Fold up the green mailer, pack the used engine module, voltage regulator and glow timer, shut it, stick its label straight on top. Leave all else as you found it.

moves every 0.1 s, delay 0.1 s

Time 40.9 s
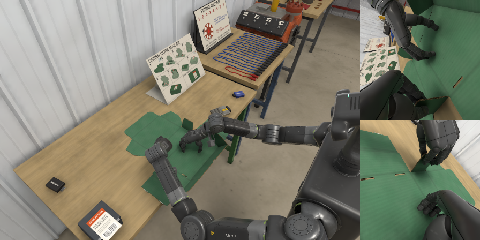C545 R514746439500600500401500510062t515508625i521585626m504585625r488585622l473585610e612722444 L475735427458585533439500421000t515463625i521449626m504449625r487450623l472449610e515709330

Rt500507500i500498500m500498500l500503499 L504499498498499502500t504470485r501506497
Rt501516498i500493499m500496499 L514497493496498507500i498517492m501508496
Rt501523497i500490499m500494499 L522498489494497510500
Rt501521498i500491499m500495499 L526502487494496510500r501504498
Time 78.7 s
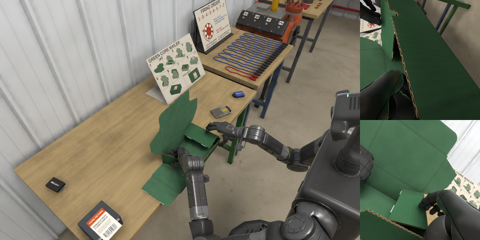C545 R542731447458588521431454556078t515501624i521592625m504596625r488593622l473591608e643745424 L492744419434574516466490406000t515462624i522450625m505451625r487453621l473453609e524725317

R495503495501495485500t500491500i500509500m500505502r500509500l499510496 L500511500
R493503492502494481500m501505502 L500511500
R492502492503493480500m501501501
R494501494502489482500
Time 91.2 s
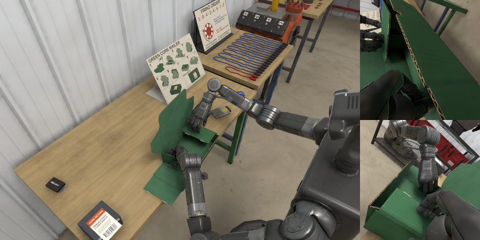C545 R526728461491599488446485417053t515513624i521581625m504580625r487581621l473584609e605703455 L492744420438577514465489407000t515462624i521450625m506451624r488452621l473452609e523724318

R494517496513499494500m499506502
R494524496510500495500m499507502r500501500 Lm501509495
R496526498506500496500m499507502
R498526501
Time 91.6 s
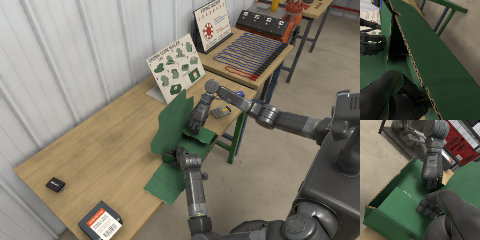C545 R524728460494600498448495415053t515512624i523576623m504584625r487582621l473585609e603701454 L492744419438577514465489407000t515462624i521450625m507450625r488452621l473452609e523724318

Ri498507503m499504502 Lm499513492
Ri497508503 Lm499514491
R500524503504502497500i497509503m499501501r500499500l500499500
R501517504498501500500i496510503 Lm500510494
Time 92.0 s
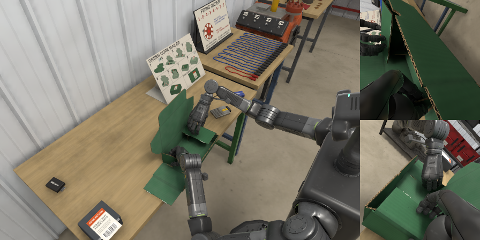C545 R524728460494600497448494415054t515512624i522576624m503585626r487582621l473584609e603701454 L492744419438577514465489407000t515462624i521450625m504451624r488452621l473452609e523724318

R502509505492501503500i496511502m500499500 Lm501508496
R502505505487501506500i497511502m501497499 Lm502506497
R502500504486501508500m501496499 Lm502505498
R504497503485501509500i502496499m500496499 L500499499500499500500m502507497
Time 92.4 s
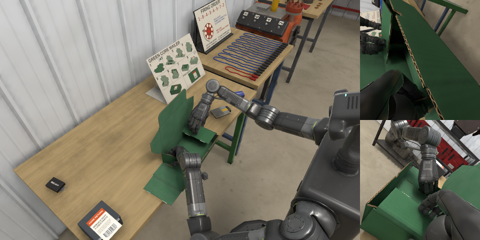C545 R525729461486597479449474418059t515512624i519588627m504583625r487582621l473584609e604703454 L492744420438577514465489407000t515462624i521450626m503451624r488452621l473452609e523724318

R504496503484500510500i502494499m500497500 Lm501508496
R504497503483500510500t501512500i502504500m500498500r500502500l500502500
R503498502484500510500t502526496i500499501m500495499 Lt505461478m501509495
R502499501489500507500t499500500i500497499m500501500r500500501l500499500 Lm502507496
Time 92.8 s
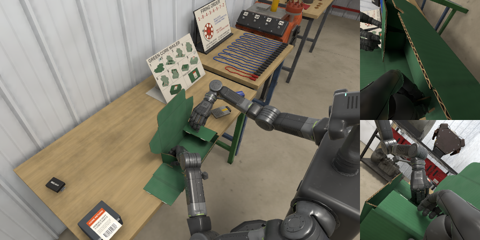C545 R526728462473586457454449427048t516520624i521587627m504579625r487583621l473585609e605704454 L492743420438577514466489407000t515462624i521449626m503451624r488453620l473452609e523724319

Rt499491500r500499500l500499500
R500499498t498485501l500499500 L501501499
Rt499491500 Lm501509495
hold
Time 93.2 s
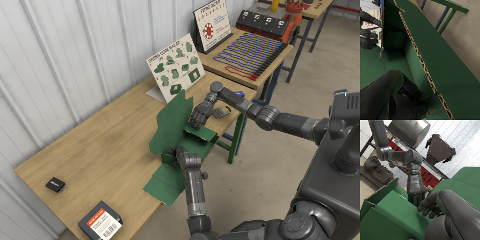C545 R526727462471584454456445429058t514508624i520581625m504581625r487582621l473584609e605703454 L492743420438577514466489407000t515462624i521449626m504451624r488453620l473452609e523724318

hold
Rt501501500
Rt501502500
R500500497502500499500t501503500 L501501499500500501500
R497502494506501496500t501504500 L502502499501500502500
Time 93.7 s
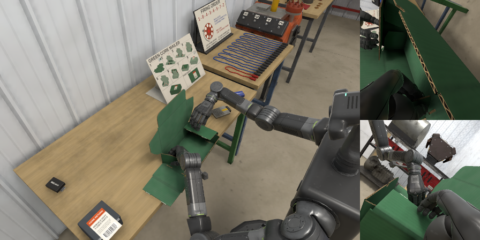C545 R525728462471584455455446428059t515507624i520581625m504581625r487582621l473584609e605704454 L492744420438577514466489407000t515462624i521449626m504451624r488453620l473452609e523724318

R496502492507501495500t501505501 L502502498502500503500
R498501494504501497500t501505501
Rt501505500
Rt500505500
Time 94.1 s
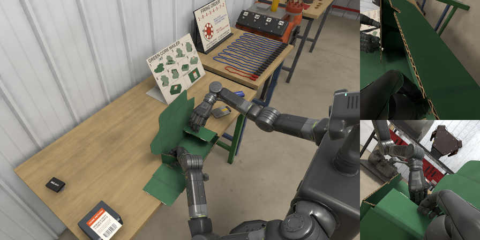C545 R525729460475588461452453426056t515510625i520581625m504582625r487582621l473584609e605705453 L492744419436575515466490406000t515462624i521449626m504451624r488453620l473452609e523725317

hold
R500500498502500499500t500504500m500499500 Lm501509494r500502499
R499501497508500496500
R498502495514500492500 Lm500511493
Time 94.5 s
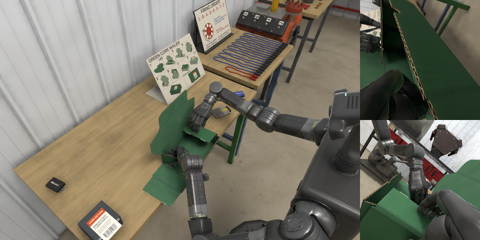C545 R524729460477590464451457424054t515513625i520581625m504583625r487582621l473584609e605705453 L492744419436575515466490406000t515462624i521449626m506451624r488453620l473452609e523725317

R497504494517500490500 Lm499513492r501503499
R497508494518501489500
R497513494518501489500 Lm500512493
R498518495517501490500 Lm501509495
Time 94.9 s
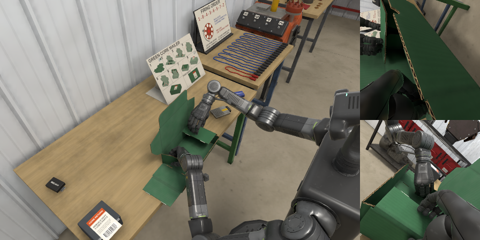C545 R524728459487598487447482417052t515514625i521581624m504580624r487582621l473584609e604704453 L492744419435575515466490406000t515462624i521449626m504451624r488453621l473452609e523725317

R498520497512500492500t500501500i501500501m499500502 Lm501508496
Rm499502503
Ri501502502 Lt505462478m500511493
R501523501t500501499m499504502 Lm501509495
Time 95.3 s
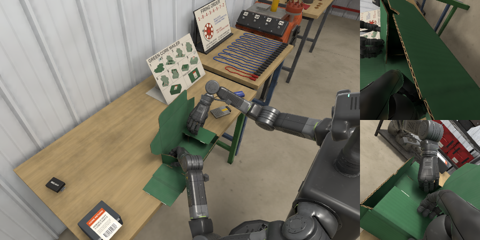C545 R523728458490599494447490416051t515513625i521579624m505578624r487582621l473584609e603703453 L492744419435575515466490406000t515462624i521449626m504451625r488452621l473452609e523725317

R501521501502501496500t499499499i501506502m499508502r500502500l500503500 Lm501510494
R501515501499501497500t499494500i501511502m499513503r500506500l500506500 Lm500512493
R501509501496500499500t500493500i500512502m499514502
R501505501493500502500t500495500i500513501m499510501 Lm499513491
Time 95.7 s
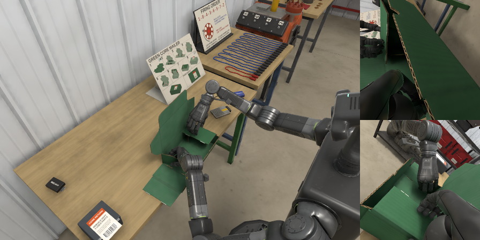C545 R523728459490599489447485417064t515508624i521585626m504589627r487587621l473590609e603703453 L492744419436575515466490406000t515462624i521449626m504451624r489453621l473452609e523725317

R501501500491500505500i500509500m499505500 Lm501508495
R502498501490500506500i500500499m500503500 Lm501506496
R503497501491500507500i500495499m500500499 Lm501508496
R502498501494500504500t500508500i500502500m501502499r500503500l500503499
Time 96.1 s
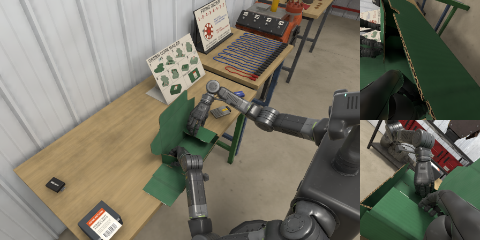C545 R523728459482595475449469420072t515505624i521590626m503593626r487588621l473590609e605705453 L492744419436575515466490406000t515462624i521449626m504451624r489453621l473452609e523725317

Rt501524498i499496501m501497499
Rt503536494i499488501m501492499
Rr500501500
Rt501519496i500489499m500492500r500498500l500498501 Li497525487
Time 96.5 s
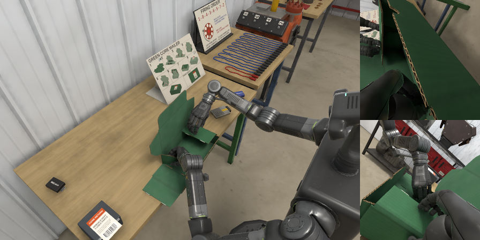C545 R524728459481594473449467420048t517524623i520586627m504588625r487590621l473593608e605705453 L492744419436575515467490406000t516461624i521448626m504452624r489454620l473452609e523725317

Ri500490498m500493500r500492500l500492501
Rt499508499i500493499r500490500l500490501
Rt499504500i500498500m500498500r500492500 Lt503462479r499500500
Rt499503500r500497500
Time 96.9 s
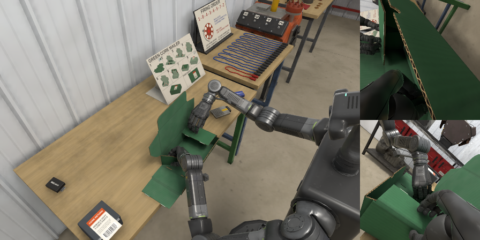C545 R524728460481594473449467421040t517525624i520580626m504581625r487581621l473583609e605705453 L492744419435575515467490406000t516461624i522448626m504452624r489455620l473452609e523725317

Rt498495501i500504500m500503500r500503500l500503500
Rt498484501i501508500m500507501r500508500l500508500 Lr501502500
R500499498t498480500i501510499m500508500r500510500l500509499
Rt499483499
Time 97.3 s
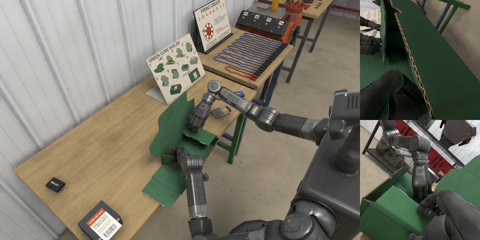C545 R523728459481594473449467420057t515514625i521586626m504586626r487586622l473589609e605705453 L492744419436575515467490406000t516461624i522448626m504452624r488455621l473452609e523725317

Rt500489499i500503500m500503500r500503500
Rt500497500
Rt500501500m500501500
hold
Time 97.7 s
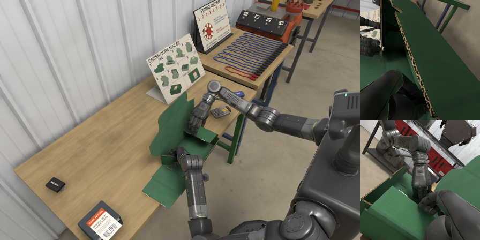C545 R524728459481594473449467420072t515503624i521590626m504591625r487591622l473592608e605705453 L492744419436575515467490406000t516461624i522448626m504452624r489455621l473452609e523725317

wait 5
R502498498 Lt502463479i496526486r500502499
R502498497e504500502
R502498498
hold
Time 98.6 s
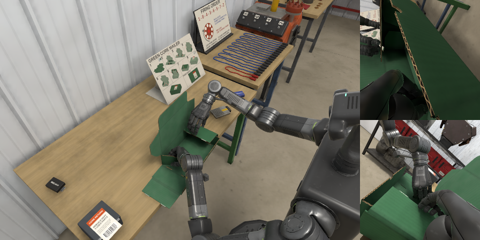C545 R524728458481594473449467420072t515503624i521590626m504591625r487591622l473592608e606705454 L492744419436575515467490406000t516461624i522448626m504452624r488455621l473452609e523725317

hold
R504497501493502505500 L501508500
R507496502487506509500 L501514500
R509498501489513509500 L501514500
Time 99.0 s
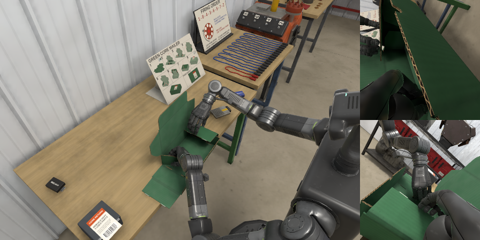C545 R525727459477592468449460424073t515503624i521590626m504591625r487591622l473592608e608708453 L492745419435575515466490406000t516462624i522449626m504452624r488455621l473452609e524725317

R508499498495519506500 L501513499t505461477i497524487m501508495r500503498
R508501495500522503500 L500513499
R508501495502523502500 L500513499
R507500494502523502500
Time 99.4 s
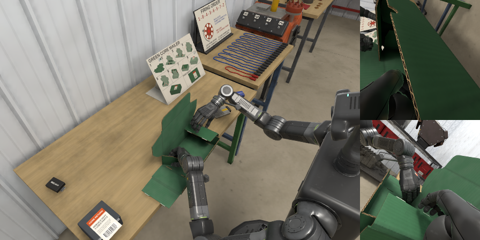C545 R528726458461588471434452442073t515503624i521590626m504591625r487591622l473592608e623723450 L492745420435574516467491406000t516462624i521449626m505452624r488456620l473452609e524726317

R507500495502524502500
R507501495503523501500
R507501496503523500500
R506501496503523500500t502501501
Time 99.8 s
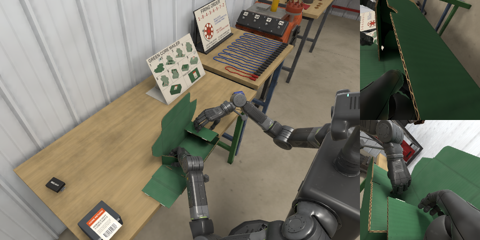C545 R531727456453587490419452465073t514502624i521590626m504591625r487591622l473592608e635733444 L492745420435574516466491406000t516462624i521449626m505452624r488456620l473452609e524726317

R506501496503523500500
R505501497502523499500t502502501e506517477
R505501498501524498500e499516474
R505501499500524498500e494515472
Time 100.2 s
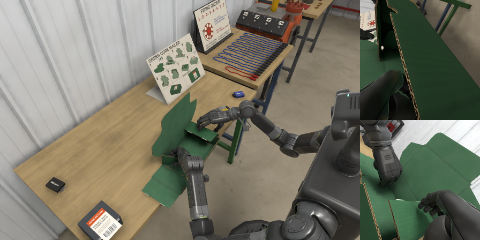C545 R534727456453588509412453491073t513502625i521590626m504591625r487591622l473592608e638739436 L492745420435574516467491406000t516462624i521449626m505452624r488456620l473452609e524726317

R505501499499524498500t504502500e492513473
R504501500499523498500e494508482
R504501501499522498500t505501500e496503492
R502501501499515499500t505501500e498500497
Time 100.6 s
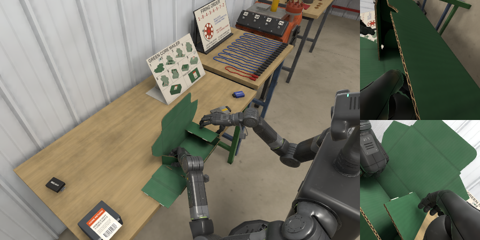C545 R537727457460589523413455521072t513504625i521590626m504591625r487591622l473592608e637743428 L492745420435574516466491406000t516462624i521449625m505452624r488456620l473452609e524726317

hold
Rt505500500
hold
R498501499499501498500
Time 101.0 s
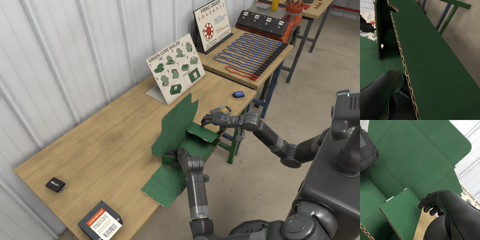C545 R538727457462589526416455529071t514504624i521590626m504591625r487591622l473592608e637743428 L492745420435574516466491406000t516462624i521449625m505452624r488456620l473452609e524725317

R500502495495504497500t505500500e495498502
R501504492491507495500t505499500e493497505
R500506494489506492500e487494508
R498507498489503490500t505497500i500503500m500503500r500503500l499503499
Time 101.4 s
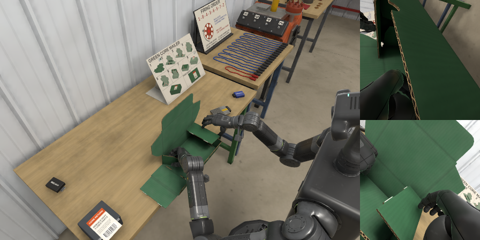C545 R539728455469593520416463539072t515504624i521590626m504591625r487591622l473592608e634742430 L492745420435574516466491406000t516462624i521450625m505452624r488456620l473452609e524726317

R498506499492500493500t505490500i500508500m500508500r500509500l499507497
R500504498496498497500t506483499i500510500m500513500r500513500l500508496
R501505498499498499500t506481496i500511499m500512500r500512500l500508496
R501504499500498500500t505486496i500509498m500508500l500507496
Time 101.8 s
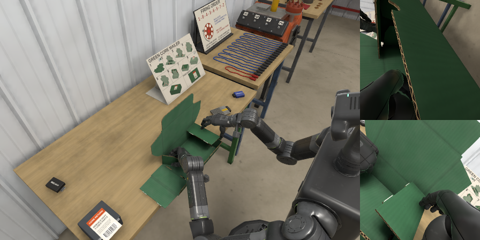C545 R540730454473595514414469540096t519485622i521604625m504605625r487605622l473600604e633741431 L492745420435574516466491406000t516462624i521450625m505452624r488456620l473452609e524726317

R501504499501499500500t503492496i500508497
R501503500501499501500t497501500m500501500
R501503499t495505502i500499500
R502503499500501501500t496506503l499502499
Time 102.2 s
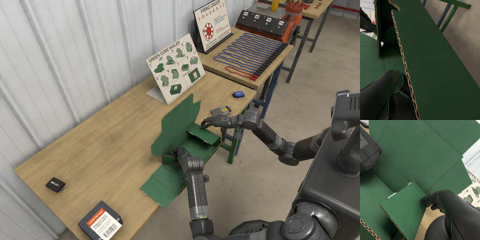C545 R541730454471595515414468539096t517483621i521607624m504607625r487607622l473602603e635742430 L492745420435574516466491406000t516462624i521450625m505452624r488456620l473452609e524726317

R502503498
R502503498500502500500
R502504498500502500500
R501504497501503500500t500501500
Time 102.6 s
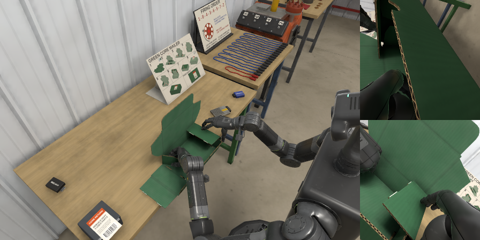C545 R542731453470594516416466541096t515487623i521605624m504607625r487607622l472604602e637743428 L492745420435574516466491406000t516462624i521450625m505452624r488456620l473452609e524726317

R498505495501508500500m500499500e499503493
R496505493501515501500e495502493
R494505492501518501500i501500500e491501494
R493505492501519501500e488500495
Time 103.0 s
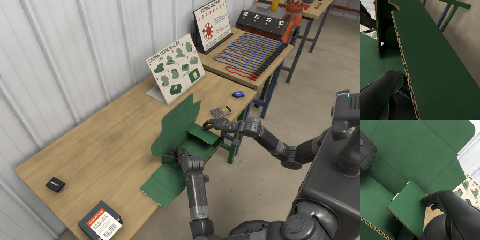C545 R541731451471593525427462557096t509488622i522605624m504607625r487607622l472604602e636744425 L492745420435574516466491406000t516462624i521450625m505452624r488456620l473452609e524726317

R491505492501518502500e486498496
R489506491502517502500t509500501e485498496
R489505491502517502500t510499500e483496498
R489505491502518502500t515499501i500502499e480496497
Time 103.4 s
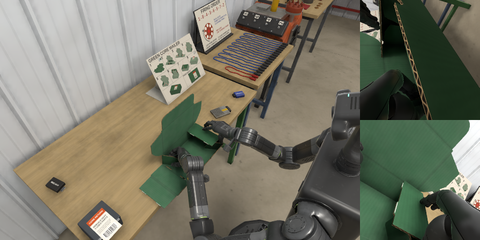C545 R539732449475591534443458571096t499488620i521604625m504606625r487607622l472604602e631743425 L492745420434574516467490406000t515462624i521450625m505452624r488456620l473452609e524726317

R488505492502518503500t520500503i500503499e478497490
R487506491502517503500t527501503e478499484
R488506492501512503500t534500503i500504498
Rt540499503i500501499
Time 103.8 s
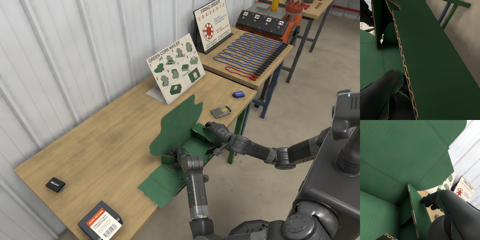C545 R538732447481589540455455578096t492489619i521606624m504606625r487607622l472604602e624742422 L491745419434574516467490406000t515463624i521450625m505452624r488456620l473452609e524725317

Rt540499503
Rt539499503
R492504496500503503500t537500503
Rt535501503
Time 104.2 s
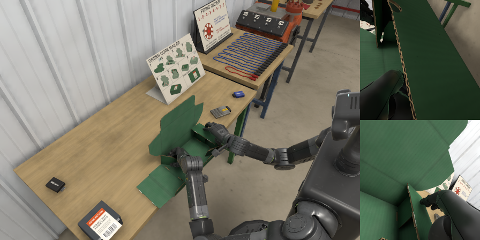C545 R538732448481589541455455577096t495486619i521603625m504606625r487607622l472604602e624741422 L491745419434574515467490406000t515463624i521450625m505452624r488456620l473452609e524725317

Rt534502503i500504498
R495504497499501503500t533503503i500505498
R502501499497494503500t532504504e514502507
R508499501496489504500t532505504i501505498e525501518
R513496504495487505500t522506503i501505498e532500520
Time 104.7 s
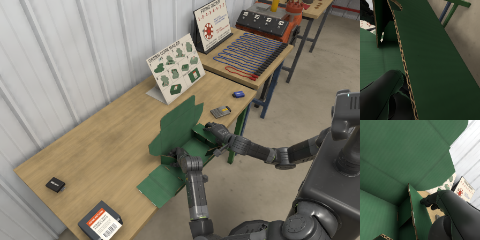C545 R539732447477590537449457574096t505486621i521604625m504606625r487607622l472604602e630742427 L491745419434574516467490406000t515463624i521450625m505452624r488456620l473452609e524725317

R517494505494487506500t515507502i501503499e535500517
R521492505493489508500t504507501i500501499
R525492503491494509500t498505501
R527493499488501509500t496499501
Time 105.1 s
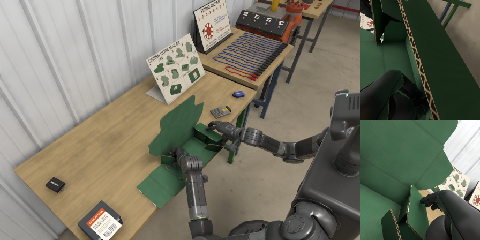C545 R548730448463590522440458568096t520493623i521603625m504606625r487607622l472604602e644742432 L491745419434574516467491406000t515463624i521450625m505452624r488456620l473452609e524725317

R523495496489504508500t495496500i500503499
R512498498494503504500t497495500
R503500500t499497499
Rt499498499
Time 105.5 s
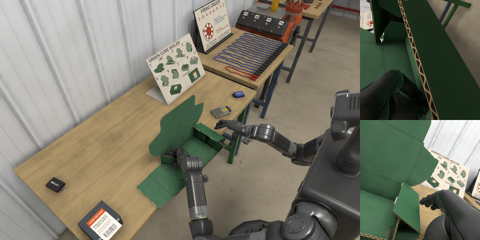C545 R554728447457589514446462575096t516488623i521604625m504606625r487607622l472604602e650743430 L491745419434574516467491406000t515463624i520450625m505452624r488456620l473452609e524725317

Rt499500500
hold
hold
R499501502
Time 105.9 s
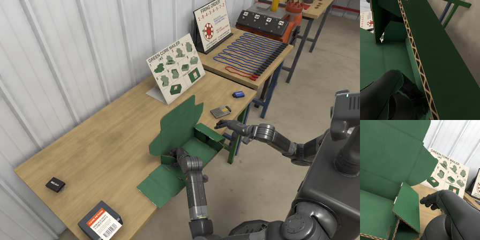C545 R554728447457589515445462575096t515488623i521604625m504606625r487607622l472604602e650743430 L491745419434574516467491406000t515463624i520450625m505452624r488456620l473452609e524725317

R499502502
R499501502
hold
hold
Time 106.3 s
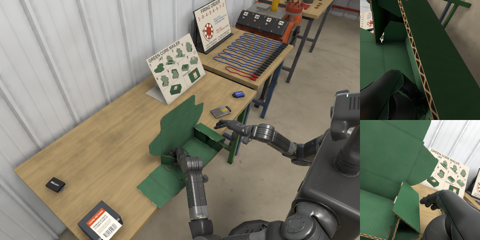C545 R553729448457589515445462575096t515488623i521604625m504606625r487607622l472604602e650743430 L491745419434574516467491406000t515463624i520450625m505452624r488456620l473452609e524725317

R503501498497504505500
R505502494494509509500
R505502491493512510500
R502502491494513509500
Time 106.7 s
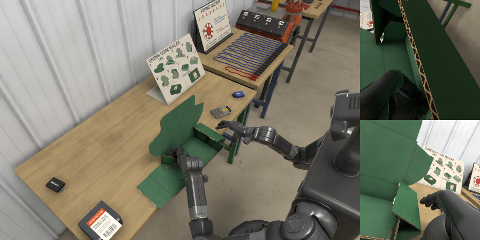C545 R555729445450586514457462582096t515488623i521604625m504606625r487607622l472604602e652746423 L491745419434574516467491406000t515463624i520450625m505452624r488456620l473452609e524725317

R496502492494514508500e489508474
R491503495495515506500e483504485
R486502502495511502500e480498503
R484501511495506500500e481493519
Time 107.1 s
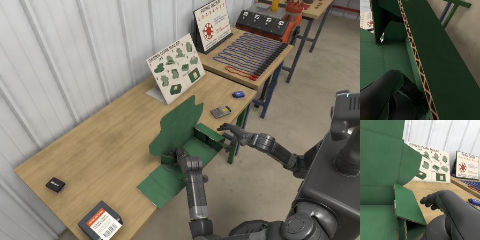C545 R552730443446582517477466591096t515488623i521604625m504606625r487607622l472604602e646748417 L491745419434574516467491406000t515462624i520450625m505452624r488456620l473452609e524725317

R484501517495502499500e483491526
R485502517496501498500e485492520
R490500512
hold
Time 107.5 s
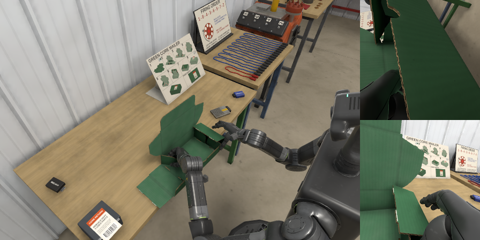C545 R546730449448584514478471593096t515486622i521604625m504606625r487607622l472604602e640745424 L491745419434574516467491406000t515463624i520450625m505452624r488456620l473452609e524725317

hold
R500500501t501502501
R500501501499499500500t501503501
R498504503494496501500
R496505504491492501500t501503501
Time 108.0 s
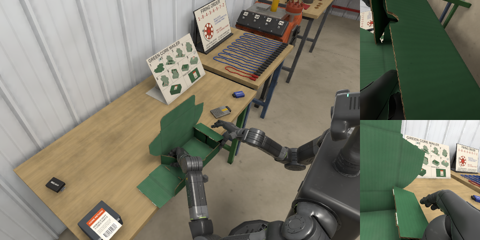C545 R546730449448584512477472593096t515487623i521604625m504606625r487607622l472604602e640745424 L491745419434574516467491406000t515463624i520450625m505452624r488456620l473452609e524725317

R493503501496490500500
R490500495504489499500
R487499491510490497500
R486500489512491496500
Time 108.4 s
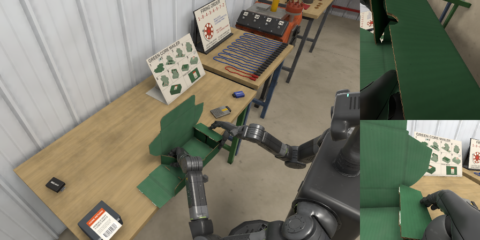C545 R542731447448585504462473588096t515487623i521604625m504607625r487607622l472604602e641743428 L491745419434574516467490406000t515463624i520450625m505452624r488456620l473452609e524725317

R487501488511493495500t501503501
R488502489510495496500
R492502493506497497500
hold
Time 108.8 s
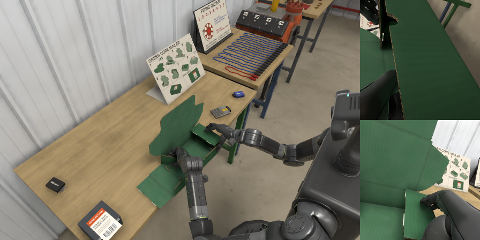C545 R538732443452587513454463581096t515488623i521604625m504607625r487607622l472604602e638743428 L491745419434574516467491406000t515463624i520450625m505452624r488456620l473452609e524725317

Rt502503501
hold
Rt502502501
Rm500499501
Rr501499500
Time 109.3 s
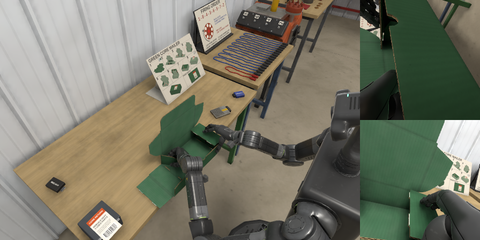C545 R538732443453587513454463580096t515488623i521604625m504607625r487607622l472604602e638743429 L491745419434574516467491406000t515463624i520450625m505452624r488456620l473452609e524725317

R501500502498500504500
R507498506495500512500
R512498510492500518500e537505498
R514498512490501520500r499501500
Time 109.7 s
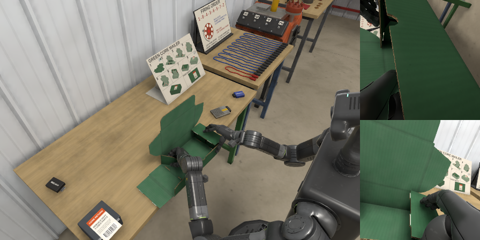C545 R539731444444582509457462582096t516488623i521604625m504606626r488606622l472604602e646744428 L491745419434574516467491406000t515463624i520450625m505452624r488456620l473452609e524725317

R514500512489503520500m500500499
R514501512488506519500t499502500
R513504511486507516500
R510506510484506513500
